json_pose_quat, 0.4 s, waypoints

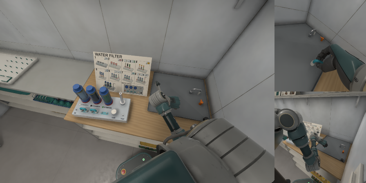R 319 -396 83, 12 -19 -97, -36 -92 14, 6, tips 15 35 124, 24 56 126, 6 57 125, -10 41 57, -22 40 52. Base. Head -27 56. Camera 115 -36 739, 50 -25 -83, -45 -89 0
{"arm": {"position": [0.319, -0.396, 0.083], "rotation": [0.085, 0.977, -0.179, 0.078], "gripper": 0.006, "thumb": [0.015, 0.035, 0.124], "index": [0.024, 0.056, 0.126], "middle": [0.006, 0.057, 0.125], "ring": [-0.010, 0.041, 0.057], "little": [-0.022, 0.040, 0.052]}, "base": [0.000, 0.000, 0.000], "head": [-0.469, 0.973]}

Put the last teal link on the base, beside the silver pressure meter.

{"arm": {"position": [0.357, -0.302, 0.099], "rotation": [0.068, 0.992, -0.036, 0.096], "gripper": 0.000, "thumb": [0.017, 0.050, 0.119], "index": [0.022, 0.047, 0.123], "middle": [0.006, 0.051, 0.122], "ring": [-0.010, 0.041, 0.058], "little": [-0.022, 0.042, 0.051]}, "head": [-0.468, 0.972]}
